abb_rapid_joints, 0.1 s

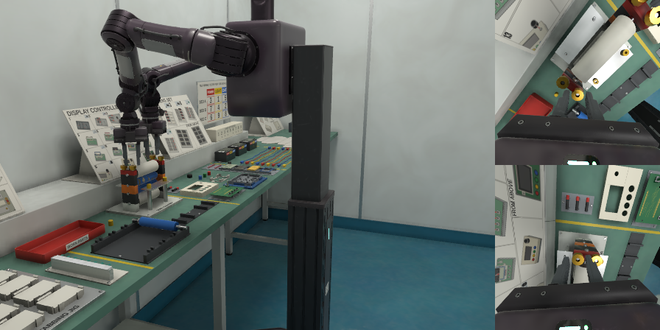R joints 94 19 -112 75 -71 9 45, 555 -110 194, 0 0 -100, -98 -20 0, 30. L joints 105 12 -127 85 -57 17 -70, 517 68 193, 0 0 -100, -80 -60 0, 30. Torso joints 852. Base. Camera -420 1302 525, 37 -90 -22, -93 -38 -1
T_ROB_R: MoveAbsJ [94.4,19.4,-112.0,74.7,-71.1,9.0,44.8], vmax, fine, tool0;
T_ROB_R: g_MoveTo 30.2;
T_ROB_L: MoveAbsJ [105.0,12.3,-127.0,85.4,-57.3,16.9,-70.2], vmax, fine, tool0;
T_ROB_L: g_MoveTo 30.2;
Set_torso [851.8];
Set_base [0.0,0.0,0.0];

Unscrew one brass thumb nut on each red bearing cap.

T_ROB_R: MoveAbsJ [94.1,19.4,-111.7,74.4,-71.3,8.8,71.0], vmax, fine, tool0;
T_ROB_L: MoveAbsJ [105.3,12.0,-127.5,85.4,-56.9,17.3,-96.8], vmax, fine, tool0;
Set_base [0.2,-0.1,0.0];
